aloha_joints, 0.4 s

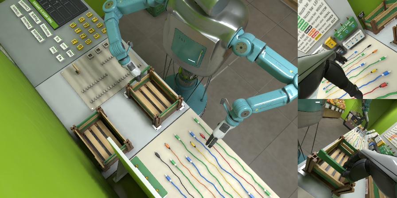R joints 53 51 -57 113 88 -67 -28, 388 -145 166, -7 1 -100, 17 99 0, 1, tips 15 39 124, 24 55 125, 6 55 125. L joints 34 92 -40 127 60 -53 47, 407 389 219, 0 0 -100, -100 0 0, 96, tips 15 12 123, 21 -106 124, 4 -106 125. Torso joints 411. Base. Camera 868 335 1476, -30 -24 -92, -64 77 0
[0.593, 1.608, -0.696, 2.216, 1.041, -0.929, 0.814, 1.00, 0.015, 0.012, 0.123, 0.021, -0.106, 0.124, 0.004, -0.106, 0.125, 0.919, 0.884, -0.992, 1.970, 1.531, -1.177, -0.495, 0.01, 0.015, 0.039, 0.124, 0.024, 0.055, 0.125, 0.006, 0.055, 0.125, 0.411, 0.000, 0.000, 0.000]

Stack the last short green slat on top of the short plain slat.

[0.593, 1.609, -0.696, 2.217, 1.041, -0.929, 0.815, 1.00, 0.015, 0.012, 0.123, 0.021, -0.106, 0.124, 0.004, -0.106, 0.125, 0.886, 0.903, -0.982, 1.978, 1.530, -1.133, -0.509, 0.00, 0.017, 0.055, 0.118, 0.022, 0.046, 0.122, 0.006, 0.048, 0.122, 0.411, 0.000, 0.000, 0.000]
